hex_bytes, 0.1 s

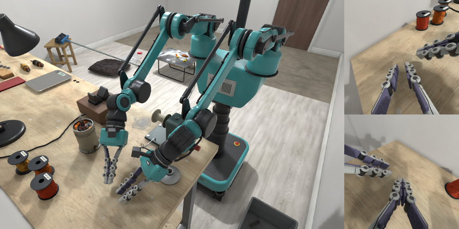R -202 584 387, -7 65 -76, -100 0 9, 0. L -146 593 339, -70 64 -31, -40 0 91, 20. Camera 1514, 1 63 78, 100 -1 0

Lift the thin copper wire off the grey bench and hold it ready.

800800800800800800FFE8007FF810800800800D44
